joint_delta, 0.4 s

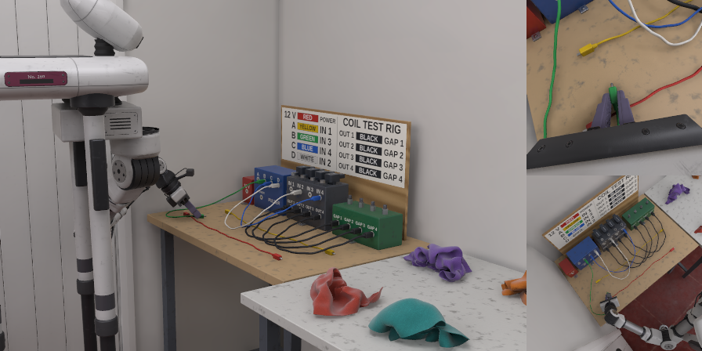R joints -114 47 62 100 106 87 39, 550 455 17, 64 -10 -77, -16 -99 0, 13. Torso joints 620. Base. Camera -157 -1826 617, 38 90 -19, 92 -39 0

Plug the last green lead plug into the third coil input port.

R523543471544480523412487 B500500500
